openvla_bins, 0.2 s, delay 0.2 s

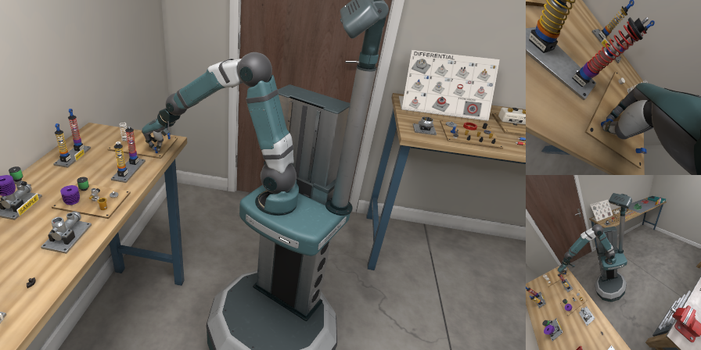R -408 -104 1528, 0 75 66, -94 -22 24, 0, tips 15 39 124, 16 55 126, 6 43 71. Base. Camera 790, 6 -84 -54

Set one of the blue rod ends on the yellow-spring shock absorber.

129 118 121 128 128 128 1 128 128 128 128 128 128 128 128 126 128 128 128
